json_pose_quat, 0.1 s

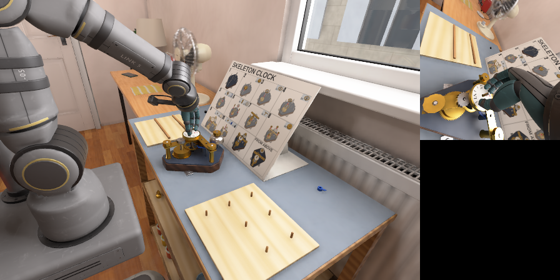R 396 134 111, 2 1 -100, 70 71 2, 22, tips 13 22 104, 20 57 105, 5 57 105. Base. Camera 154 -435 428, 41 76 -50, 88 -47 1
{"arm": {"position": [0.396, 0.134, 0.111], "rotation": [0.006, 0.380, 0.925, 0.007], "gripper": 0.022, "thumb": [0.013, 0.022, 0.104], "index": [0.020, 0.057, 0.105], "middle": [0.005, 0.057, 0.105]}, "base": [0.000, 0.000, 0.000]}

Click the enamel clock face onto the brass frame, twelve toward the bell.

{"arm": {"position": [0.396, 0.135, 0.110], "rotation": [0.003, 0.380, 0.925, 0.003], "thumb": [0.013, 0.021, 0.105], "middle": [0.005, 0.056, 0.106]}}
